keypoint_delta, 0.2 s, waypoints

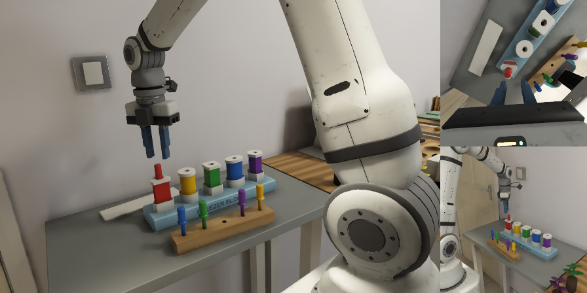R -160 219 658, 0 100 1, 95 0 -32, 31. Base. Camera 409, -2 31 95, 100 6 0

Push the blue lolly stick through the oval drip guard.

R525500459500500499500500499 B500500500
